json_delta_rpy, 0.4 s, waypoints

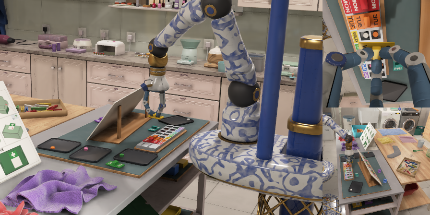R 387 16 121, -1 1 -100, 79 -61 -2, 9, tips 0 -13 145, 12 7 145, -9 6 145. Base. Camera -315 1576 608, 39 -88 -26, -91 -41 4

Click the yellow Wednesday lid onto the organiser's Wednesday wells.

{"arm": {"position": {"x": -10.8, "y": -0.5, "z": -56.0}, "rotation": {"roll": 0.1, "pitch": 0.1, "yaw": 7.8}, "grip": 0.00, "thumb": {"thumb_x": 0.0, "thumb_y": 18.4, "thumb_z": -11.4}, "index": {"index_x": -21.3, "index_y": -16.5, "index_z": -17.0}, "middle": {"middle_x": 21.1, "middle_y": -12.4, "middle_z": -15.3}}, "base": {"forward": 0.0, "left": -0.5, "turn_left": 0.0}}
